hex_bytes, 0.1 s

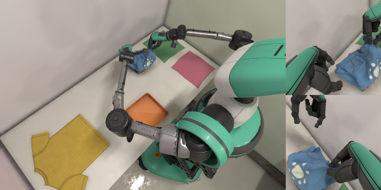R 134 822 786, -27 96 3, -93 -27 26, 0, tips 15 35 125, 17 50 125, 6 45 63, -10 43 56, -22 42 51. L 8 806 686, 21 95 24, 29 17 -94, 30, tips 15 -15 124, 15 -77 125, 6 -43 74, -10 -40 66, -21 -39 59. Base. Camera 992, 9 88 46, 100 -10 0

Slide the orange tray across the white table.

8107EA7F57F87F8802FFF8008008008008008008008008008008008008008008008008207EB7F5809807AEF800800800800800800800800800800800800800800800800800800
